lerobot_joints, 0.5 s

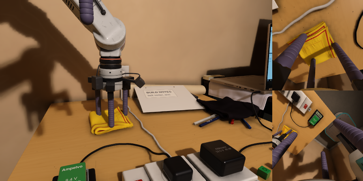R joints 139 5 62 91 115 89 -140, 505 99 281, 0 0 -100, 0 -100 0, 116. L joints 133 17 -1 93 -5 -46 1, 626 365 27, 0 0 -100, -19 -98 0, 84. Torso joints 550. Camera 556 -94 242, 30 92 -27, 95 -31 2
{"right_j1.pos": 139.3, "right_j2.pos": 4.8, "right_j3.pos": 61.9, "right_j4.pos": 90.7, "right_j5.pos": 114.8, "right_j6.pos": 89.1, "right_j7.pos": -140.4, "right_grip.pos": 100, "left_j1.pos": 133.4, "left_j2.pos": 17.2, "left_j3.pos": -1.4, "left_j4.pos": 93.2, "left_j5.pos": -4.8, "left_j6.pos": -46.5, "left_j7.pos": 0.8, "left_grip.pos": 73, "t1.pos": 549.8}

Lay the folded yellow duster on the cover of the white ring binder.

{"right_j1.pos": 139.1, "right_j2.pos": 4.7, "right_j3.pos": 61.8, "right_j4.pos": 90.5, "right_j5.pos": 114.8, "right_j6.pos": 89.2, "right_j7.pos": -140.6, "right_grip.pos": 100, "left_j1.pos": 131.2, "left_j2.pos": 16.3, "left_j3.pos": -0.5, "left_j4.pos": 91.3, "left_j5.pos": -4.4, "left_j6.pos": -46.1, "left_j7.pos": 1.3, "left_grip.pos": 55, "t1.pos": 549.5}
